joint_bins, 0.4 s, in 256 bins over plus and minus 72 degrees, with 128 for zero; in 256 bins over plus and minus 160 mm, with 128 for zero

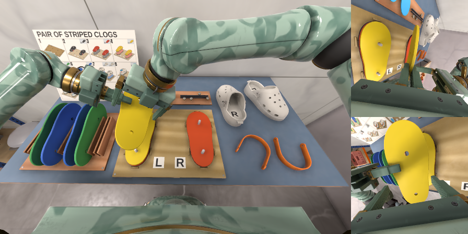R joints 113 15 -92 112 112 -61 114, 394 113 190, 0 58 -82, 0 -82 -58, 110. L joints 55 60 -36 119 138 -82 69, 437 157 174, -1 -82 -57, 0 -57 82, 6. Torso joints 242. Base. Head 0 55. Camera 180 0 456, 57 0 -82, 0 -100 0

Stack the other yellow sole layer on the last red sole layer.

124 129 127 129 122 132 128 254 128 128 128 128 128 128 128 17 128 128 128 128 128 128
